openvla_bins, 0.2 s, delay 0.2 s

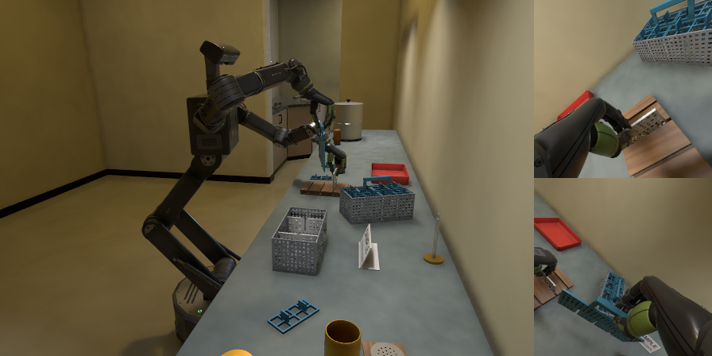R 202 -194 1291, 6 95 29, 100 -4 -7, 7, tips 15 32 125, 22 53 126, 4 54 125, -12 54 121, -27 51 109. L 312 -23 1601, 1 95 30, -95 -8 30, 0, tips 15 -38 124, 24 -52 125, 6 -52 125, -10 -40 62, -21 -39 56. Base. Camera 530, -3 -96 -29

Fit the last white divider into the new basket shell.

128 128 128 128 128 128 0 128 128 128 128 128 128 128 128 128 128 128 128 128 128 128 127 107 121 128 128 128 0 128 128 128 128 128 128 128 128 128 128 128 127 128 129 127 128 128 128
